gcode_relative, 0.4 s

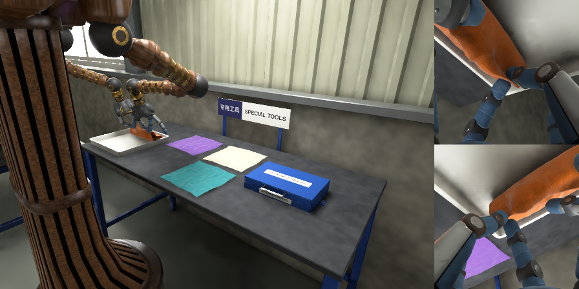R 499 242 94, 33 11 -94, 89 29 34, 0, tips 0 -11 182, 115 0 177, 0 7 183, -116 0 177. L 502 442 80, 34 5 -94, -93 -14 -34, 0, tips 0 13 178, 128 0 172, 0 -5 173, -116 0 177. Base. Camera -353 -1090 579, 69 63 -36, 68 -74 1

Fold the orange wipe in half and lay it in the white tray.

T1 G91 G1 X-28.5 Y-1.3 Z-28.1 A0.0 B0.0 C0.0 S0.6
T2 G91 G1 X-25.3 Y-1.7 Z-24.2
